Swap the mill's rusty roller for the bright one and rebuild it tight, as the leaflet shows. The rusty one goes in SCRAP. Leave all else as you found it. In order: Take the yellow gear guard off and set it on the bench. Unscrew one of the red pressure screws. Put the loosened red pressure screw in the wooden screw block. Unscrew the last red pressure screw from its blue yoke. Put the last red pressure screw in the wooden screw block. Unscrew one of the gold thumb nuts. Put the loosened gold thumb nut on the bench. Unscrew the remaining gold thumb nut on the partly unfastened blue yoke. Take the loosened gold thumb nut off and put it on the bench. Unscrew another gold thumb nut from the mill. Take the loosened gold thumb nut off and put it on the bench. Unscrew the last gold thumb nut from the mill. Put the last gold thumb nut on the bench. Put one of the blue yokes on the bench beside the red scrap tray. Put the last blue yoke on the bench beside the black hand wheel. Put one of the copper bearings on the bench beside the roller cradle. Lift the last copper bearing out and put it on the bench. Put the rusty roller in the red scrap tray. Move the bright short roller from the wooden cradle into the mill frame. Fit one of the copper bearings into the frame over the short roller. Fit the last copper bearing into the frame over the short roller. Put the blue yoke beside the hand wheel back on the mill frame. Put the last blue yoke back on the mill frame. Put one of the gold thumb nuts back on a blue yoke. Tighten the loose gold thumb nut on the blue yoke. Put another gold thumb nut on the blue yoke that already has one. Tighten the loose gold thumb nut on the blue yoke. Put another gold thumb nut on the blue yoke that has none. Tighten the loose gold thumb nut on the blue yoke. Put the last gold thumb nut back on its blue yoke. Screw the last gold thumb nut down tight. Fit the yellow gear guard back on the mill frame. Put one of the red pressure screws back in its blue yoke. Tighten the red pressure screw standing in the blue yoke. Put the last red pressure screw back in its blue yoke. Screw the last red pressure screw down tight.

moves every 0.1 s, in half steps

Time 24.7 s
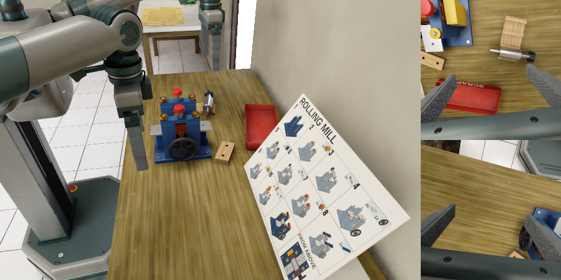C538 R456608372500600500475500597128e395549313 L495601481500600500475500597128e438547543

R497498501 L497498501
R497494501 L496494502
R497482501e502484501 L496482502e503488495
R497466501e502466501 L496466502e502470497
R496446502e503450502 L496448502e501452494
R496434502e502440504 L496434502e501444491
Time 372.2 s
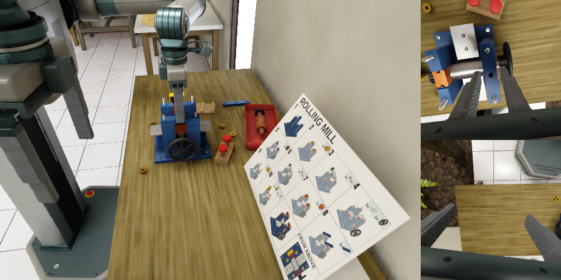C538 R442579327500600500501500600128e367520287 L473618422500600500517500401036e477553507

L523426589500422500500e492448583
L534448621500394500500e486460612
L544480640500374500500e481484630
L551504649500364500500e474498637
L556522647500360500500e469508630
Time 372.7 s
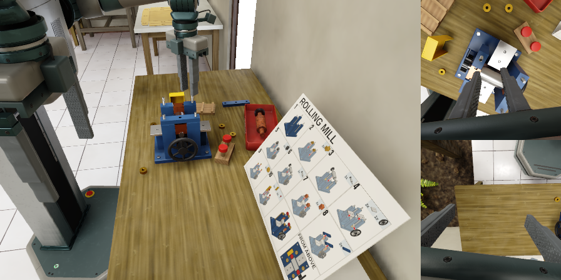C538 R442579327500600500501500600128e367520287 L480609445500600499577499437036e474546530

L561534643502360501500e466514619
L564542638502362501500e464524611
L568550634502364501500e463530601
L573554630500366500500e464530588
L577560627500368500500
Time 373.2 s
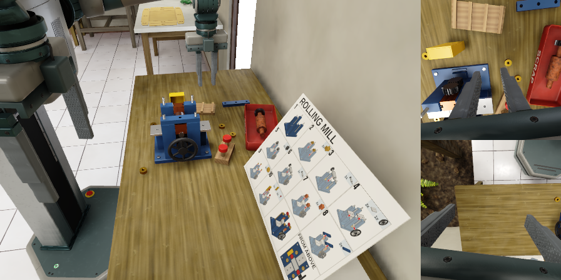C538 R442579327500600500501500600128e367520287 L494618473500600500596500529036e466551553

L580564622501370498500
L582570618503372499500
L584576611501376498500e481542537
L586580607501378498500e486538524
L582586598501388498500
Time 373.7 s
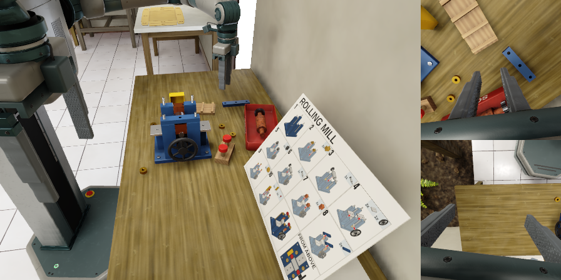C538 R442579327500600500501500600128e367520287 L509631494499600500544500590036e460558564

L576592588501398498500
L559588566501424498500
L539576541501452498500
L518552517499476497500
L506528506
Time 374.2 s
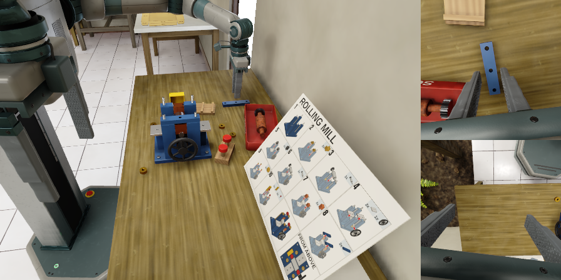C538 R442579327500600500501500600128e367520287 L523649509499600500487500599036e460567564

hold
hold
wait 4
L497498501
hold
hold
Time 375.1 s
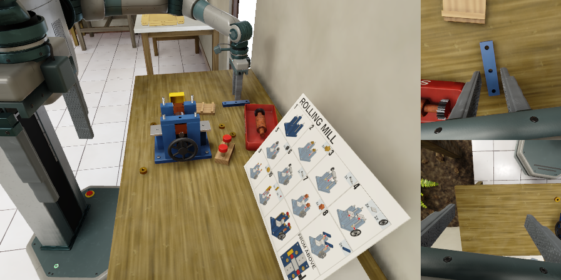C538 R442579327500600500501500600128e367520287 L523651509500600500484500599036e460568564

L497516501
L498534499
L498550499
L500550500
L499536502
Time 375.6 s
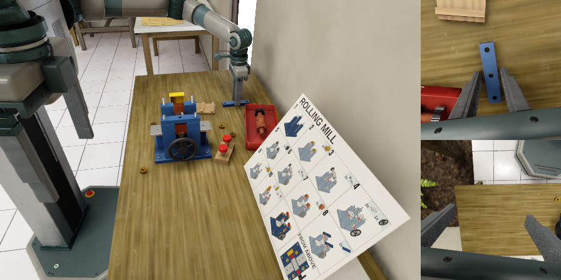C538 R442579327500600500501500600128e367520287 L523658509500600500484500599036e460572563

hold
L497504501500500500500
hold
L497498501500500500478
hold
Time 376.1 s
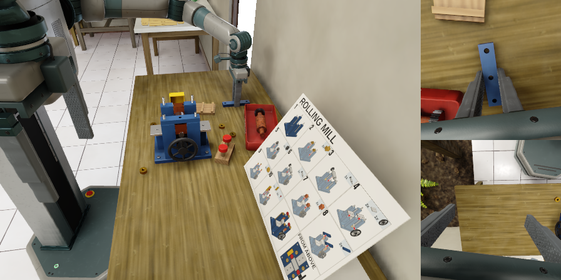C538 R442579327500600500501500600128e367520287 L523660509500600500484500599024e460573563

hold
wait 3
L497482501e505488496
L497462498e502476501
L486430488e502462504
L472410472e500452507
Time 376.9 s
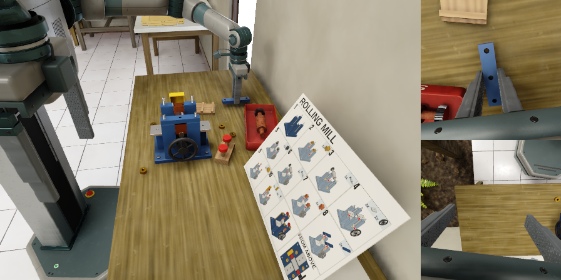C538 R442579327500600500501500600128e367520287 L523656508500600500484500599024e460570563

L453394450
L436390431
L422392416
L416398410
L411404405
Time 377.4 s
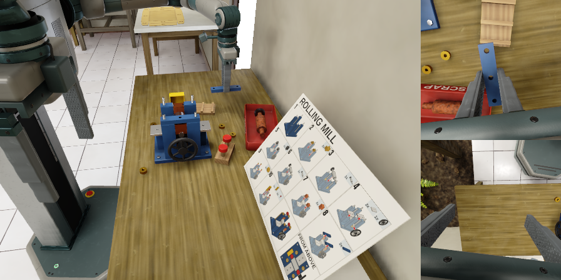C538 R442579327500600500501500600128e367520287 L509633492501600500484500599024e461560563

L409410402e522452462
L406416398e524452454
L405418397e526452446
L404424394e529454434
L402428393e529452425
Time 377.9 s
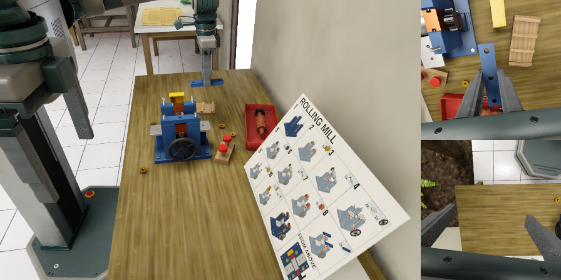C538 R442579327500600500501500600128e367520287 L492618474501600500484500599024e465550554

L400436392
L399446391
L405468397
L412494408
L439520437
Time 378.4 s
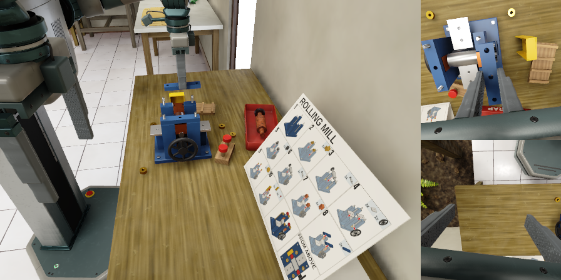C538 R442579327500600500501500600128e367520287 L473609452500600501484499599024e471542537

L464534466
L485530489
L496516500
hold
hold
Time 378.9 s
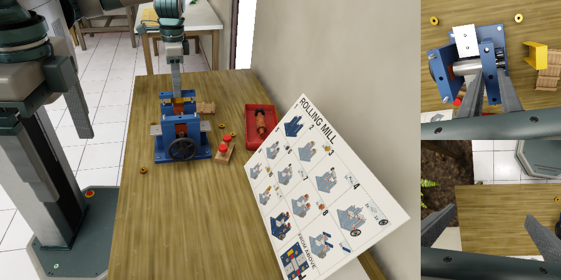C538 R442579327500600500501500600128e367520287 L469614447500600500484500599024e473545532

hold
hold
L499498502
L499502502
L499506502
L496510502
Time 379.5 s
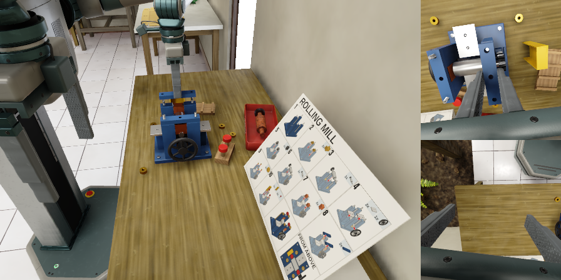C538 R442579327500600500501500600128e367520287 L469614447500600500484500599024e473546532

L496512502
L498512503
L499512502
L499512502
L497512501
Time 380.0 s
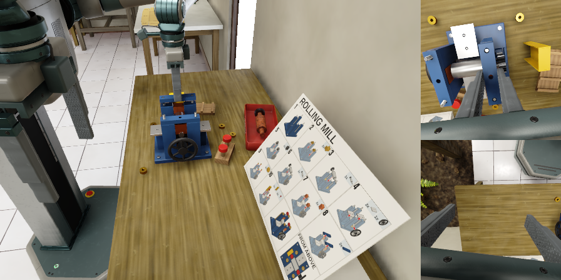C538 R442579327500600500501500600128e367520287 L469618447500600500484500599024e473548532

L497512501
L497512501
L498512503
L498512503
L498512503
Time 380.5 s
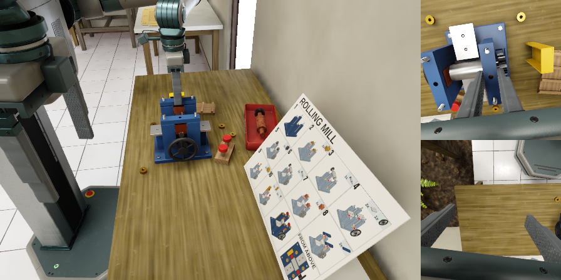C538 R442579327500600500501500600128e367520287 L469621447500600500484500599024e473550532

hold
hold
hold
L499498502
hold
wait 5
